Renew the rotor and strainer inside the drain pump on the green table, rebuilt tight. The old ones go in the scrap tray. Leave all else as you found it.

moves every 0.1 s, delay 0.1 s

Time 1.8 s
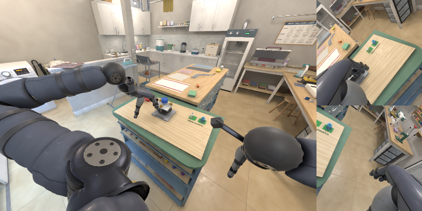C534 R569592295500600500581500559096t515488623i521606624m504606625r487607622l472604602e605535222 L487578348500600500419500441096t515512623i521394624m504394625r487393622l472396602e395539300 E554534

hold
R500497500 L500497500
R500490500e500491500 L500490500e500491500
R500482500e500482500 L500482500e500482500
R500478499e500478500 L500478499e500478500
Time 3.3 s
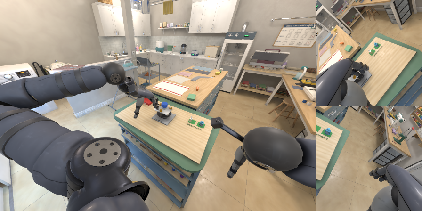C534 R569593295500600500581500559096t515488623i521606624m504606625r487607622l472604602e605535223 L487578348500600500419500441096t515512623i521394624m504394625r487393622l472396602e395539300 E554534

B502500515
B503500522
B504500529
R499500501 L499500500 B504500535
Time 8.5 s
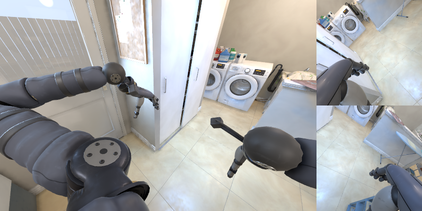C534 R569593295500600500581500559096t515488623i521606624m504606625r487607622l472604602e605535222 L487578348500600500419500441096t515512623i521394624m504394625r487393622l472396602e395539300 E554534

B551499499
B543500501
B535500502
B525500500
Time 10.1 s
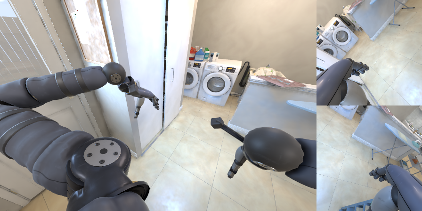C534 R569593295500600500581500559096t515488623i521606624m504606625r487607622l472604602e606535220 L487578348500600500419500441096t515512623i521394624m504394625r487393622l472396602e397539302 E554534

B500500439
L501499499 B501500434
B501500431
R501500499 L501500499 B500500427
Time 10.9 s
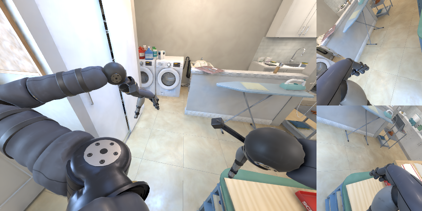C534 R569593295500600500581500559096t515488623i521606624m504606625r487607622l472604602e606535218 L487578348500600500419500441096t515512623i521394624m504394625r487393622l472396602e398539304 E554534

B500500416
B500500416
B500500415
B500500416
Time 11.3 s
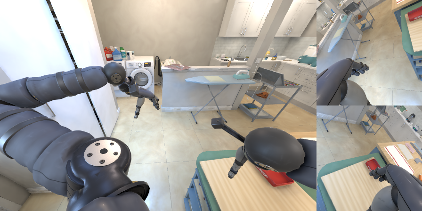C534 R569593294500600500581500559096t515488623i521606624m504606625r487607622l472604602e606535218 L487578348500600500419500441096t515512623i521394624m504394625r487393622l472396602e398539304 E554534

B500500417
B500500418
B501500420
B501500422
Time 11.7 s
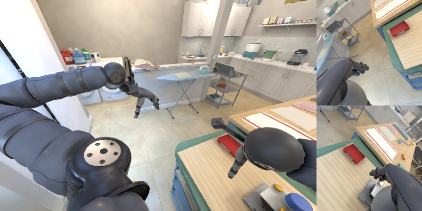C534 R569593294500600500581500559096t515488623i521606624m504606625r487607622l472604602e606535218 L487578348500600500419500441096t515512623i521394624m504394625r487393622l472396602e398539303 E554534

B500500425
B500500429
B500500433
B500500436
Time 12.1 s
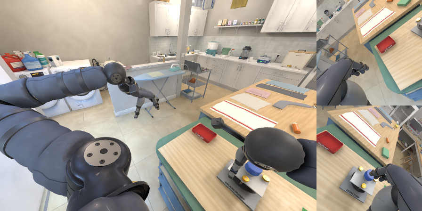C534 R569593295500600500581500559096t515488623i521606624m504606625r487607622l472604602e605535219 L487578348500600500419500441096t515512623i521394624m504394625r487393622l472396602e397539303 E554534

B500500440
B500500445
B500500451
L499500500 B500500456
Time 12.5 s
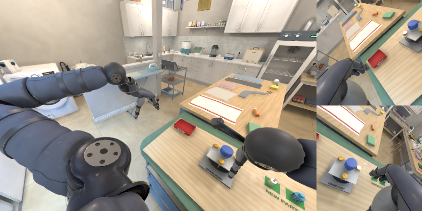C534 R569593294500600500581500559096t515488623i521606624m504606625r487607622l472604602e605535220 L487578348500600500419500441096t515512623i521394624m504394625r487393622l472396602e397539302 E554534

R499499500 B500500462
B500500468
L499499500 B500500474
R499500501 B500500479
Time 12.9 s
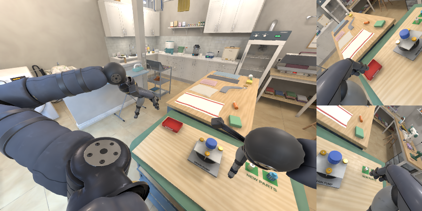C534 R569592295500600500581500559096t515488623i521606624m504606625r487607622l472604602e605535221 L487578348500600500419500441096t515512623i521394624m504394625r487393622l472396602e396539301 E554534

B500500486
L499500500 B500500492
hold
hold
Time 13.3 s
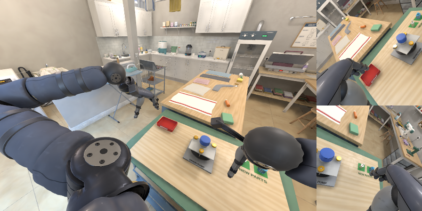C534 R569592295500600500581500559096t515488623i521606624m504606625r487607622l472604602e605535222 L487578348500600500419500441096t515512623i521394624m504394625r487393622l472396602e395539300 E554534

hold
E493503
E470511
E439523
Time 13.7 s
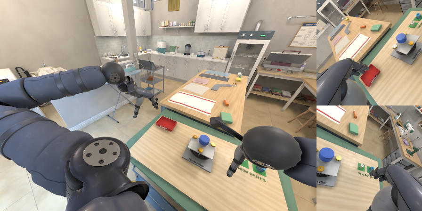C535 R566592297500600500579500562096t515488623i521606624m504606625r487607622l472604602e605535226 L482577347500600500421500438096t515512623i521394624m504394625r487393622l472396602e392539296 E552535

E410533
E398538
E406534
E435524
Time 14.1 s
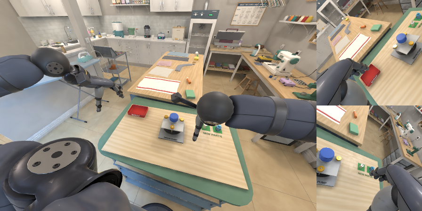C543 R533589319500600500549500587096t515488623i521606624m504606625r487607622l472604602e597532268 L436574332500600500451500413096t515512623i521394624m504394625r487393622l472396602e373535250 E529543

hold
hold
hold
hold
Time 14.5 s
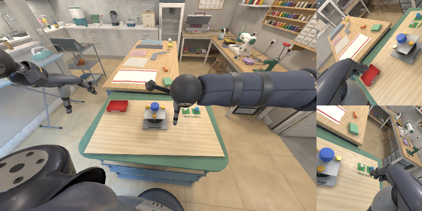C546 R522588323500600500538500593096t515488623i521606624m504606625r487607622l472604602e591530280 L424573324500600500462500408096t515512623i521394624m504394625r487393622l472396602e371534236 E522546

R501500500 L501500500
hold
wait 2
Li501500500r500513502l500503502
Li502500500m501500500r501546492l502524507
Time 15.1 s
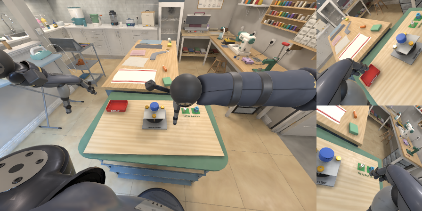C546 R522588323500600500538500593096t515488623i521606624m504606625r487607622l472604602e591531280 L424573324500600500462500407096t515512623i521394624m504394625r487393622l472396602e371534236 E522546

Lm502500500r502561468l506556494
Li502500500r502550450l507561465
Lr501521456l504539454
Lr501504475l502510464
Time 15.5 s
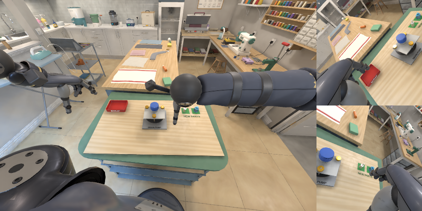C546 R522588323500600500538500593096t515488623i521606624m504606625r487607622l472604602e591531280 L424573324500600500462500407096t515512623i523395624m506394625r489456592l477451597e371534236 E522546

Ll501500487
Lr501500496
L500500501l500500498
L501501503
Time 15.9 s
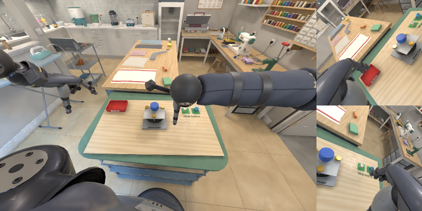C546 R522588323500600500538500593096t515488623i521606624m504606625r487607622l472604602e591531280 L424573324500600500462500407096t515512623i524395624m506394625r490460567l479462562e371534236 E522546

L503504505499500501500e497503512
L505506509498500501500l500499499e495507521
L507508514498500501500e494508526
L510511517498500501500e495510533
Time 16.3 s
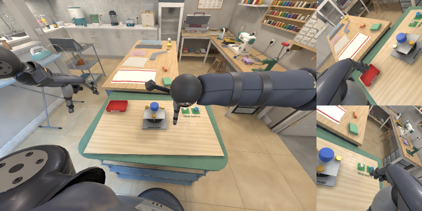C546 R522588323500600500538500593096t515488623i521606624m504606625r487607622l472604602e591531280 L425574327499600498462498407096t515512623i524395624m506394625r490460566l479462560e370536241 E522546

L513513519497499502500e495512539
L516514522498499502500e497514543
L520515525498499502500e499516547
L524515526499498501500e504519551
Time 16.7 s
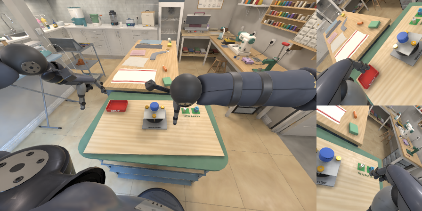C546 R522587323500600500538500593096t515488623i521606624m504606625r487607622l472604602e591530280 L431580335497600495463494407096t515512623i524395624m506394625r490460566l478461560e368541257 E522546

R500500500 L527516526500497501500
L531515526501497501500
L534515524501497501500
L536514522502496500500
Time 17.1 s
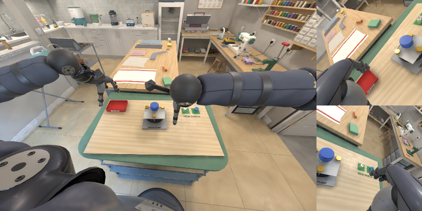C546 R522588323500600500538500593096t515488623i521606624m504606625r487607622l472604602e591530280 L445587348495600494467492406096t515512623i524395624m506394625r490460566l478461560e374552286 E522546

L537513520502496500500
L537511517502496499500
L535509514503497498500
L532508511503497498500
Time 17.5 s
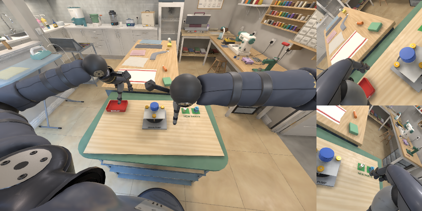C546 R522588323500600500538500593096t515488623i521606624m504606625r487607622l472604602e591530280 L461593356497600496473495404096t515512623i524395624m506394625r490460566l478461560e384561303 E522546

L529506508503497498500
L524504506502497498500
L518503504502498499500
L511502502
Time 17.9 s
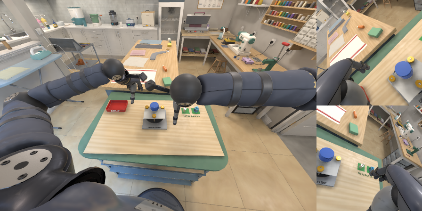C546 R522588323500600500538500593096t515488623i521606624m504606625r487607622l472604602e591530280 L472595360500600499477499403096t515512623i524395624m506394625r490460566l478461560e393566312 E522546

L505500501
hold
hold
R502501501 L500500499500502499500t500499500i500501500m500501500
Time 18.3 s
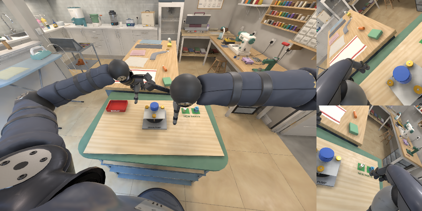C546 R522588323500600500538500593096t515488623i521606624m504606625r487607622l472604602e591530280 L474596361499600500477500403096t515512623i524395624m506394625r490460566l478461560e394567313 E522546

R512507509500499500500 L503503500500515499500t500491501i500512501m500509500
R523514517500497500500 L507506501500530500500t500489501i500515501m500512500
R531519523500496500500 L509508503500541500500t500485501i500513500m500512500
R535522527500495500500 L511509503500547500500t500489500i500504500m500511500
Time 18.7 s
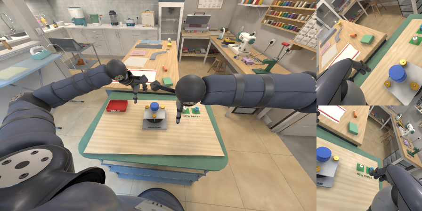C546 R529592328500600500535500594096t515488623i521606624m504606625r487607622l472604602e598535278 L477597361500600500448500414082t515503624i524408625m506404625r490460566l478461560e391566310 E522546

R536523528500495500500 L511509503500548500500t500494500i500504500m500505500
R536522528500496500500 L510509504500547500500t500497500m500504500
R536522528500496500500 L510509504500549499500i500502500e520508517
R537523529501495500500 L511509503500551499500
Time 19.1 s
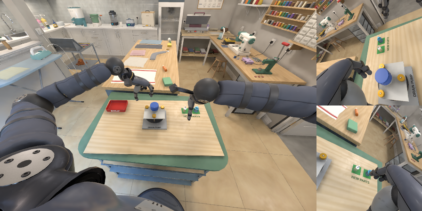C546 R544602340500600499528501596096t515488623i521606624m504606625r487607622l472604602e607542273 L481602362499600499405499470067t515494624i524413625m506411625r490460566l478461560e396570314 E522546

R538523530501495500500 L512509503501552500500
R539524529500495500500 L512510503501552500500
R539523529500495500500 L512510503501552500500
R538523529501495500500 L512510503500552500500
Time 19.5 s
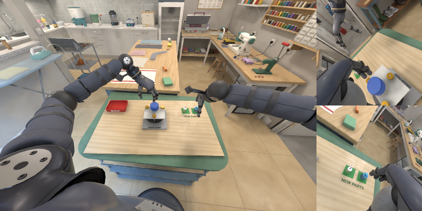C546 R561612353500600499520501598096t515488623i521606624m504606625r487607622l472604602e611549270 L486606364500600500411500546067t515494624i524413625m506412625r490460566l478461560e415574325 E522546

R533520526501496501500 L511509503500552500500e555493522
R527517521501496500500 L511509502501552500500e551479520
R516510513 L511509502501550500500e546468516
L510509503501548501500e544469510
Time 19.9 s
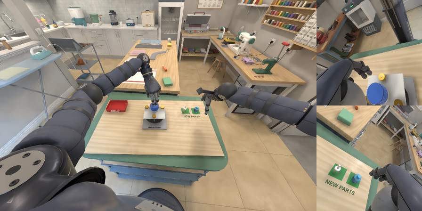C546 R574620363500600500514500599096t515488623i521606624m504606625r487607622l472604602e611554270 L490610364501600499461501592067t515494624i524413625m506412625r490460566l478461560e432570332 E522546

R500499500 L508507503501544501500e542473507
R499499500 L507506502500538500500e532475502
L504504501500526500500e522482502
L502503501500512500500
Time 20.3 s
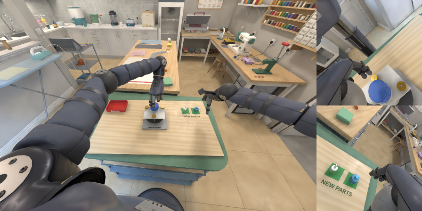C546 R575621364500600500514500599096t515488623i521606624m504606625r487607622l472604602e610555271 L494613366500600500530500595067t515494624i524413625m506412625r490460566l478461560e452556336 E522546

hold
L499501500
R500499499
L500504498
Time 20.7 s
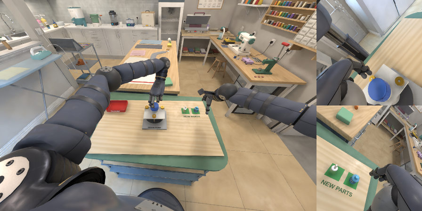C546 R575621364500600500514500599096t515488623i521606624m504606625r487607622l472604602e610555270 L495614366500600499536500593067t515494624i524413625m506412625r490460566l478461560e453556336 E522546

L498511496
L497516497
L497517499
L499515500
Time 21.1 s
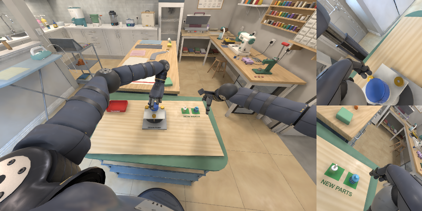C546 R575621364500600500514500599096t515488623i521606624m504606625r487607622l472604602e610555271 L494619365500600500536500593067t515494624i524413625m506412625r490460566l478461560e451559336 E522546

L500513500
L501508500
L500503499
hold
